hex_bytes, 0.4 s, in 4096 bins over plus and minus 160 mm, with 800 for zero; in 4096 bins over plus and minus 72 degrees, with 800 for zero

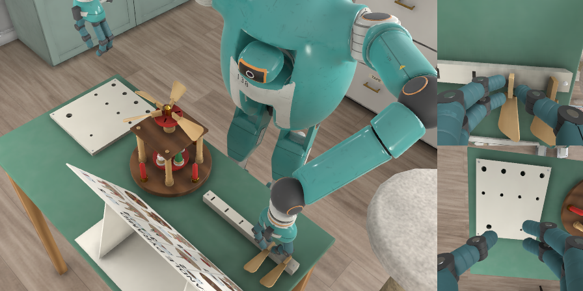R -301 733 998, 0 100 -1, 82 0 -57, 28, tips 0 -23 145, 12 22 146, -12 22 147. L 165 939 520, -1 100 9, 72 7 -69, 10, tips 0 14 145, 12 -14 147, -12 -12 147. Base. Camera 976, 3 75 66, 100 -4 0

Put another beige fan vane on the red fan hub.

800800800800800800C668008008008008008008008008007FF80282D800800800FFF8007E780180084A8018008167F6800800800
